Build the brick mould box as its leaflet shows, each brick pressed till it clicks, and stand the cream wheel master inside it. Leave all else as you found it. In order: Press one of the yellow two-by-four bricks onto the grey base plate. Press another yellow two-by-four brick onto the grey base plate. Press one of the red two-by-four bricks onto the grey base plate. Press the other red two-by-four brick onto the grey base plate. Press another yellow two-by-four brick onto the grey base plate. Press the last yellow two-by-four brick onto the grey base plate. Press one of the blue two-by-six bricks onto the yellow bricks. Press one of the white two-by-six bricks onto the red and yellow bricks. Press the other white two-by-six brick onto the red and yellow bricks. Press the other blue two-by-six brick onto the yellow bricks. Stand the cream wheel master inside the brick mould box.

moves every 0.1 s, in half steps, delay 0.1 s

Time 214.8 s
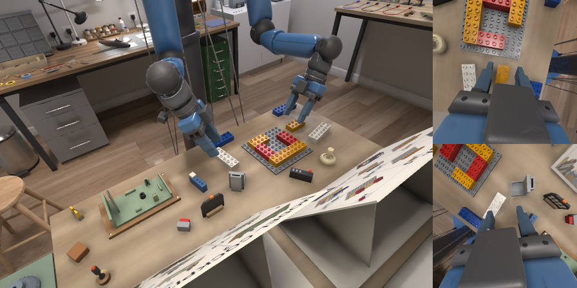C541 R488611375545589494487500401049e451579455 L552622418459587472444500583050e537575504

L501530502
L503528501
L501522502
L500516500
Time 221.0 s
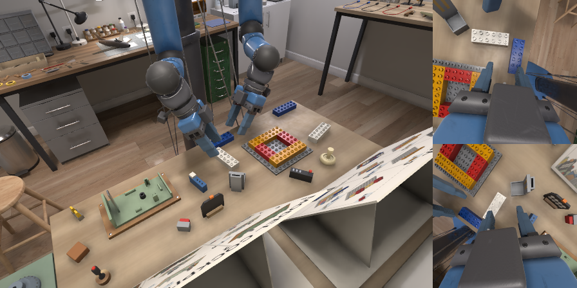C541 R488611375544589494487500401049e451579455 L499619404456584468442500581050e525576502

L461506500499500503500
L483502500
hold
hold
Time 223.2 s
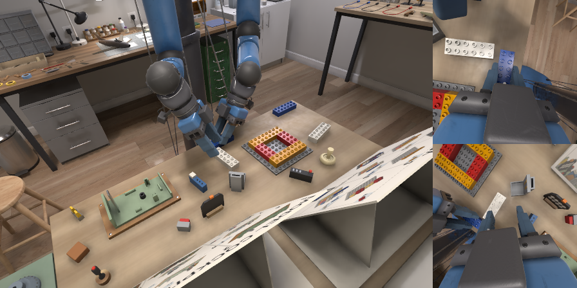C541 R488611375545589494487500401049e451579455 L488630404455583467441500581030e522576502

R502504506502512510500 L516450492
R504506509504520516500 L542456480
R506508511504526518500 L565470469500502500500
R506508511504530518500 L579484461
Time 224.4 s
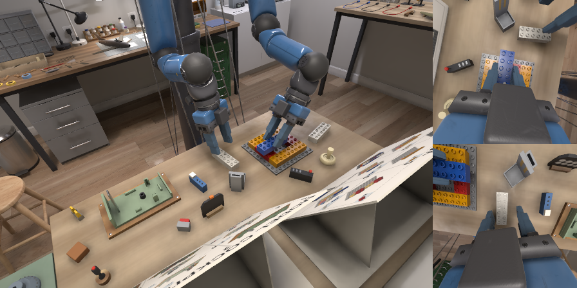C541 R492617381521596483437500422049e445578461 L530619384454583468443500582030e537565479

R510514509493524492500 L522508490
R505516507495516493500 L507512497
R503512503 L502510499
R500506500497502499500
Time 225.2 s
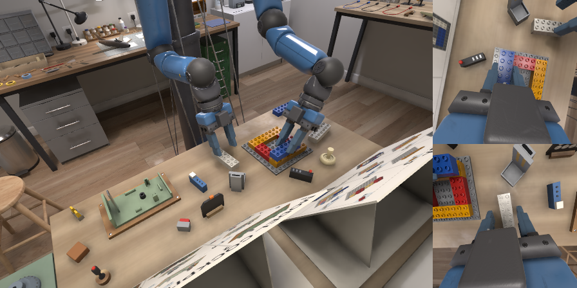C541 R494621383522594474424500436049e440576466 L537621380454583468443500582030e540562475

hold
hold
R499500503
hold
hold
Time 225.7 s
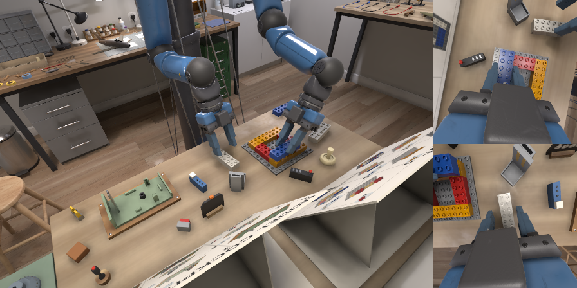C541 R494621383522594474424500435049e440576466 L537621381454583468443500582030e540562475

hold
L500502500
L502504499500502500500
L502504499
L500506500
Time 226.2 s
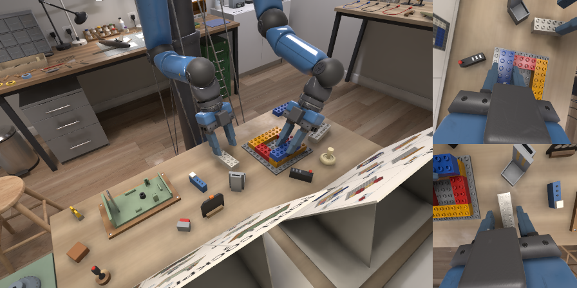C541 R494621383522594474424500435049e440576466 L537622380454583469444500583030e541561475

L498514501
L498522501501500497500
R499500498 L501530502503500497500
L501538502
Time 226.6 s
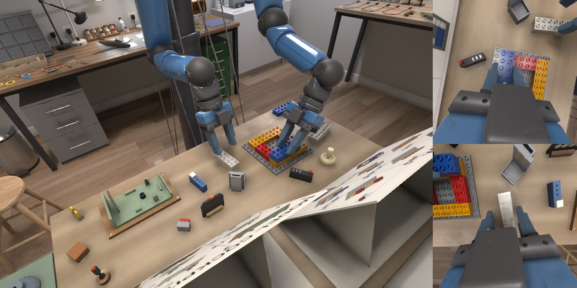C541 R494621384522594473424500435049e440576466 L537622380454583468444501583030e541560474

L501542502
L501544502505500496500
hold
hold
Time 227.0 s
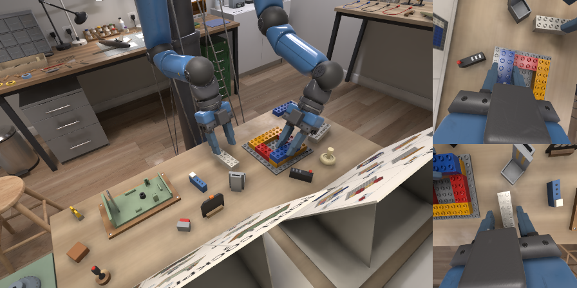C541 R494621384522594473424500435049e440576466 L537624380454583469444500583030e541560473

R502502495
L501536502
L501534502
L501526502
L501516502501500497500
L500510500
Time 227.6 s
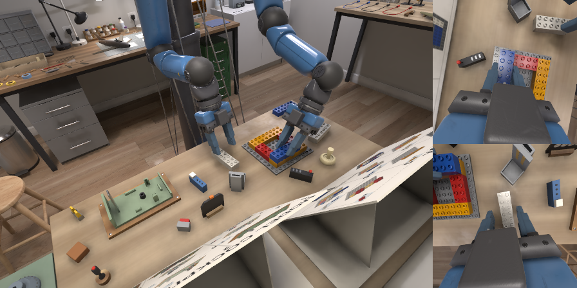C541 R494621384522594474424500435049e440576467 L537624380454583469444500583030e541560473

L500504500502500499510
hold
hold
hold
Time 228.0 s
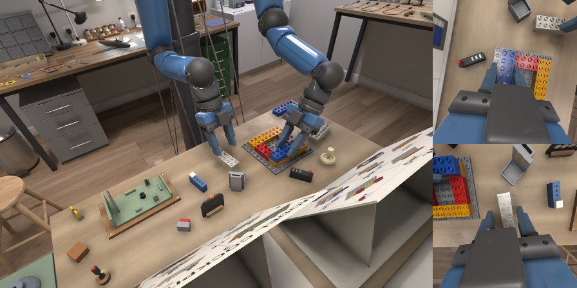C541 R494621383522594474424500435049e440576466 L537624380454583469444500583040e541560473

L498498501499500498510
L500468500
L503446501
L511458511500498500500
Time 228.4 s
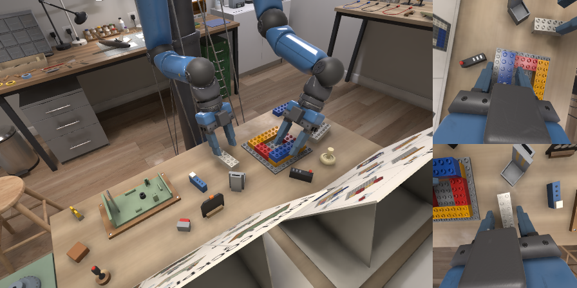C541 R494621383522594474424500435049e440576466 L537620380455584469444501583050e540561474

L523484521502496499500
L544496532502494499500
L560498546502490499500
L569502553502488499500
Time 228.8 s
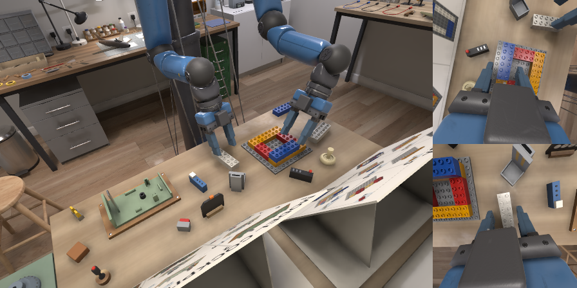C541 R494621383522594474424500435049e440576467 L544615386457584468441500581050e541564479

L570506555502488499500
L567508554502490499500
L567510552501490497500
L567512552501488497500
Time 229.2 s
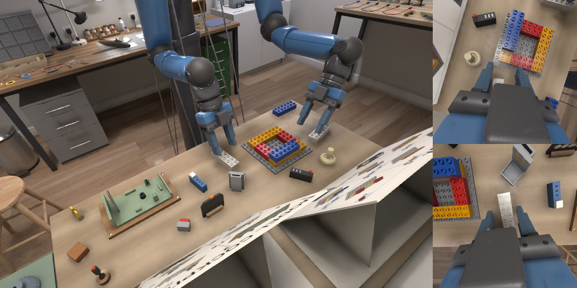C541 R494621383522594474424500435049e440576467 L560617398460585465434500575050e545568488

L563514549502490499500
L546514536502492499500
L527512522
L512508508
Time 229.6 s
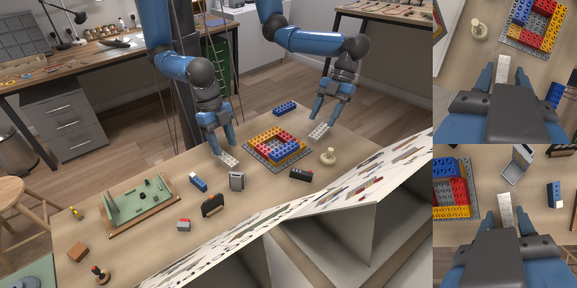C541 R494621383522594474424500435049e440576467 L572620408464585463429500570050e547570494

hold
hold
hold
L498512501
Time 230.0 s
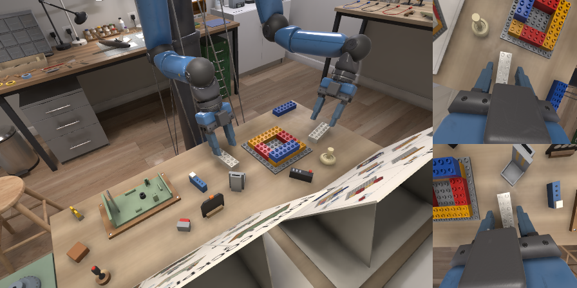C541 R494621383522594474424500435049e440576467 L573620408464586463429500570050e547570494

L498526501500500500489
L500534500
L500532500
L500526500
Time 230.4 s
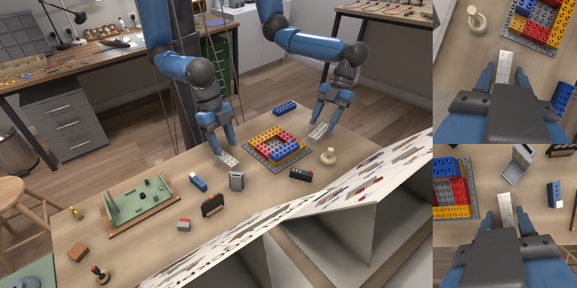C541 R494621383522594474424500435049e440576467 L573626408464586463429500570041e547570494

L500518500
L500508500
hold
hold
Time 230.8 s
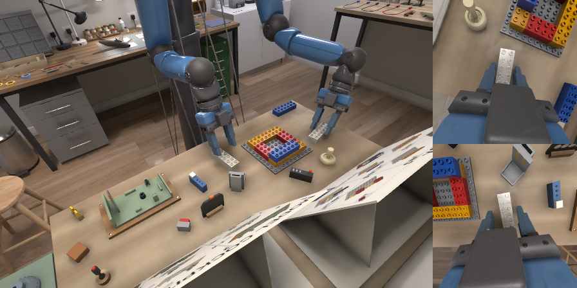C541 R494621383522594474424500435049e440576467 L573629408464586463429500570039e548570494

L498500501500498500481
hold
L500500500
hold
hold
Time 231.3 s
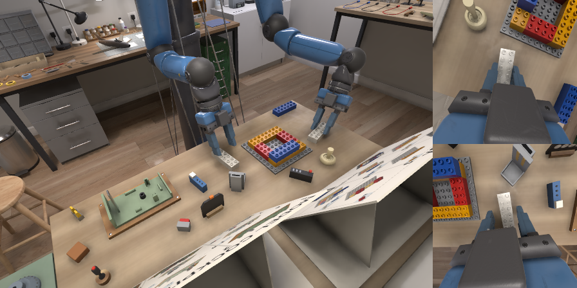C541 R494621383522594474424500435049e440576467 L572630408464586463428500570031e547570494

hold
L500490500500500500490
L500474500
L495468498500494500500
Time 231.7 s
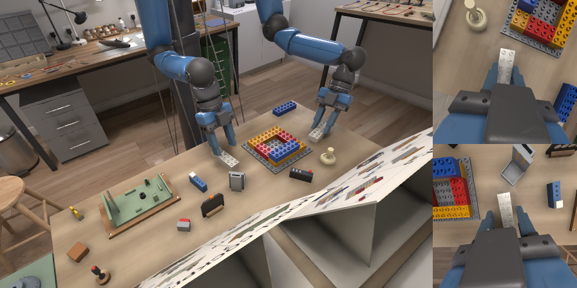C541 R494621383522594474424500435049e440576467 L573627407464586463428500569030e547570494

L487474494500484500500
L482482492500474500500
L481486490500468500500
L479486489500466500500
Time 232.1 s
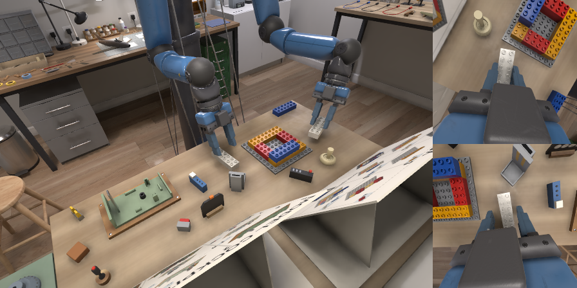C541 R494621383522594474424500435049e440576467 L570623406470586458419500558030e544572497

L479486489500464500500
L479486489500464500500
L479486489500466500500
L479488489500466500500
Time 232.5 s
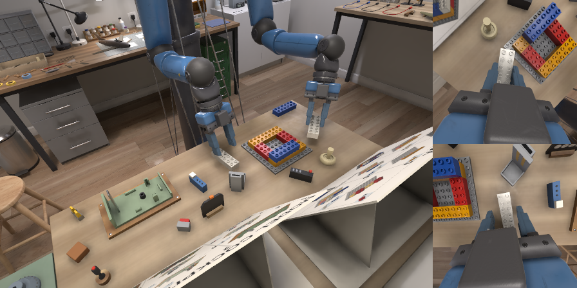C541 R494621383522594474424500435049e440576467 L564619403484586451405500531030e537575503

L479490489498466501500
L479494491498466501500
L479498491500466500500
L479500491500464500500
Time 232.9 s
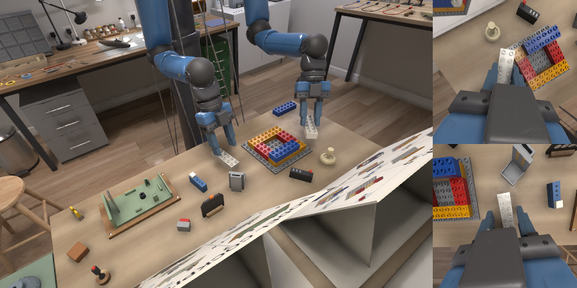C541 R494621383522594474424500435049e440576467 L560618401496586448400500508030e533576505

L479500491500464500500
L480502493500466500500
L478502493500466500500
L478502491500464500500
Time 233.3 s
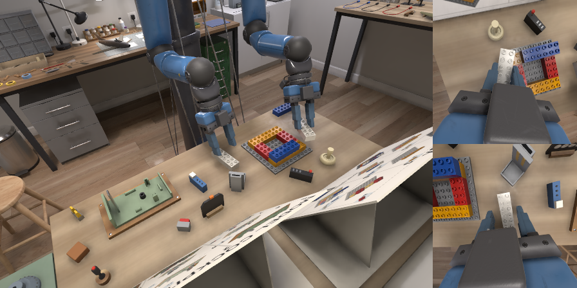C541 R494621383522594474424500435049e440576467 L555618399512586450403500477030e529577506

L480502493500464500500
L480502493500466500500
L478502493500466500500
L483502494500472500500
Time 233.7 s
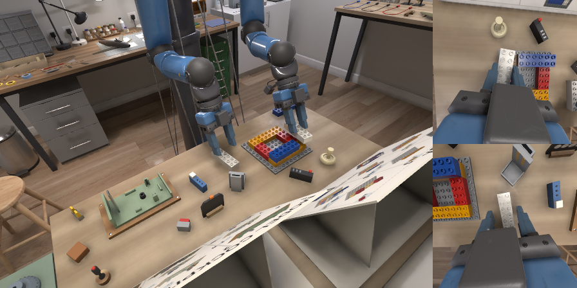C541 R494621383522594474424500435049e440576467 L550619397525585455412500452030e527576503

L489504498500482500500
L493508498501490502500
L498512501
L500510500
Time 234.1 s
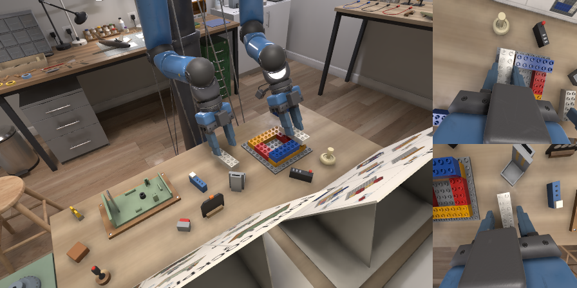C541 R494621383522594474424500435049e440576467 L549620397529586458417500444030e526576502

hold
L500500500
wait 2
L496500500
L491502499497500499500
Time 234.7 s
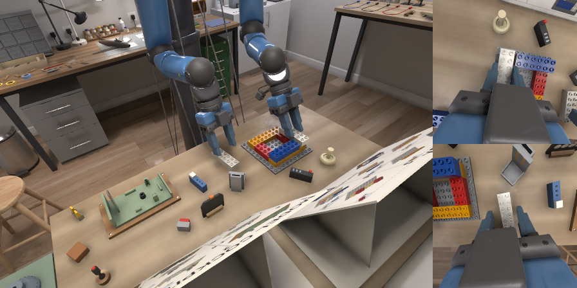C541 R494621383522594474424500435049e440576467 L548621397529586458417500444030e526576502

L493502498
L496502500
L497504499
L500506500
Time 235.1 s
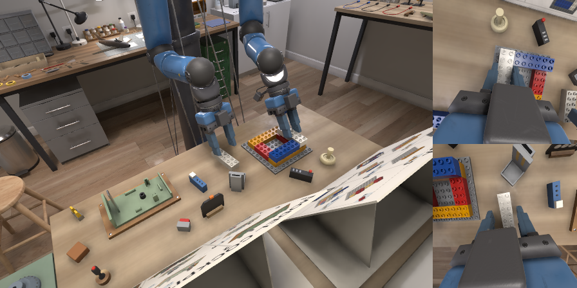C541 R494621383522594474424500435049e440576467 L547622397529585457417500444030e526576502

L500512500
L500522500503500501500
L501530502
L501538502503500503500
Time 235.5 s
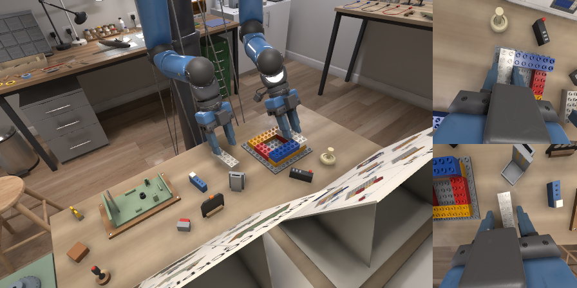C541 R494621384522594473424500435049e440576467 L547622397530585457417500444030e526576501

L501542502506500504500
L501542502
hold
hold
